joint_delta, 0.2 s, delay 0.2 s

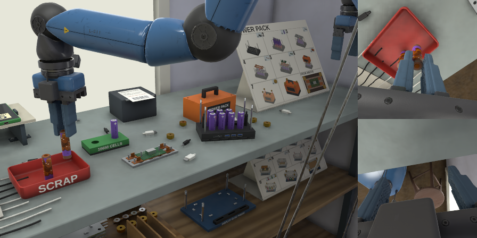R joints 40 2 113 0 -115 -40, 351 -442 189, 0 0 -100, 0 -100 0, 94. L joints 33 15 82 0 -98 92, 455 463 115, -1 0 -100, -82 -57 1, 17. Torso joints 830. Base. Camera -272 706 417, 75 -56 -36, -60 -80 0

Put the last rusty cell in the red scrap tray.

L502501488499512498495 B500500500
